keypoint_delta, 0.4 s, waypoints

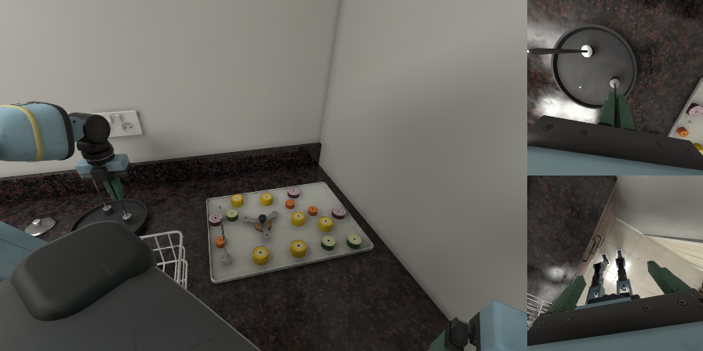R 246 334 69, 3 100 4, 82 0 -57, 110. L -425 431 535, 0 100 0, 98 0 19, 5. Base. Head 35 34. Camera 554, 0 56 83, 100 0 0

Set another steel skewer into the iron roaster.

R500501500501499500501499500 L500500500515500503485500497 B500500500 E500500
